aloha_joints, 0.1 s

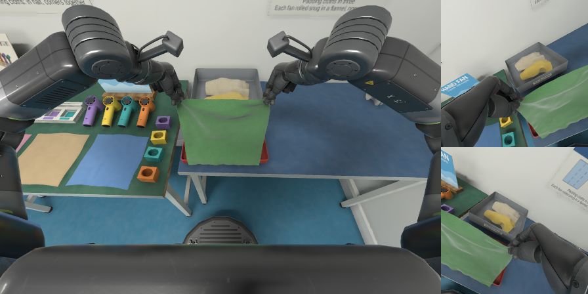R joints 82 50 -60 126 -115 91 -106, 434 -138 1072, 0 21 -98, 100 0 0, 0, tips 19 48 124, 24 55 127, 5 39 119, -10 42 56, -22 42 51. L joints 83 47 -62 126 64 -91 76, 435 123 1073, 0 -21 -98, -100 0 0, 0, tips 17 -49 122, 26 -53 126, 5 -36 118, -10 -43 56, -22 -42 51. Torso joints 296. Base. Head 0 55. Camera 82 0 1373, 54 0 -84, 0 -100 0
[1.457, 0.817, -1.078, 2.194, 1.122, -1.593, 1.323, 0.00, 0.017, -0.049, 0.122, 0.026, -0.053, 0.126, 0.005, -0.036, 0.118, -0.010, -0.043, 0.056, -0.022, -0.042, 0.051, 1.439, 0.864, -1.055, 2.204, -2.005, 1.581, -1.844, 0.00, 0.019, 0.048, 0.124, 0.024, 0.055, 0.127, 0.005, 0.039, 0.119, -0.010, 0.042, 0.056, -0.022, 0.042, 0.051, 0.296, 0.000, 0.000, 0.000, 0.001, 0.960]

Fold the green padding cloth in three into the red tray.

[1.455, 0.807, -1.112, 2.136, 1.092, -1.546, 1.290, 0.00, 0.021, -0.080, 0.103, 0.017, -0.030, 0.116, 0.004, -0.031, 0.115, -0.010, -0.043, 0.056, -0.021, -0.042, 0.051, 1.422, 0.848, -1.072, 2.145, -2.040, 1.544, -1.883, 0.00, 0.020, 0.086, 0.101, 0.018, 0.031, 0.116, 0.005, 0.033, 0.114, -0.011, 0.042, 0.056, -0.021, 0.041, 0.051, 0.295, 0.000, 0.000, 0.000, 0.001, 0.957]
